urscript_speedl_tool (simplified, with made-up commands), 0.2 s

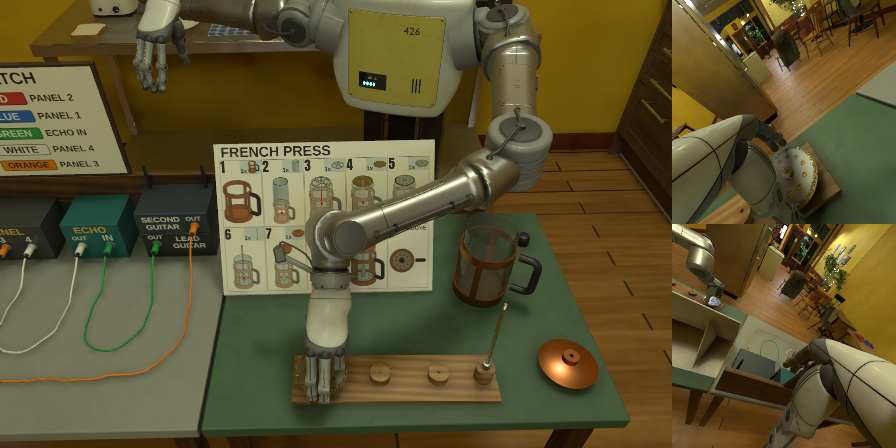R -345 478 1008, 0 100 0, -30 0 -95, 104, tips 9 -10 133, 25 112 135, 7 113 135, -11 113 131. L -38 759 486, 0 100 -3, 3 3 100, 95, tips 10 5 134, 26 -106 135, 7 -106 135, -11 -45 64. Base. Camera 803, -1 67 74, 100 2 0

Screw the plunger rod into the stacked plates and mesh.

right: speedl(in_tool([0.000, 0.000, 0.000, 0.00, 0.00, 0.00]), a=5)
right: rq_move(0)
right: set_thumb([0.000, 0.000, 0.000])
right: set_index([0.000, 0.000, 0.000])
right: set_middle([0.000, 0.000, 0.000])
right: set_ring([0.000, 0.000, 0.000])
left: speedl(in_tool([0.003, -0.002, -0.009, 0.00, 0.00, 0.00]), a=5)
left: rq_move(20)
left: set_thumb([0.000, 0.000, 0.000])
left: set_index([0.000, 0.000, 0.000])
left: set_middle([0.000, 0.000, 0.000])
left: set_ring([0.000, 0.000, 0.010])
set_base([0.000, 0.000, 0.00])
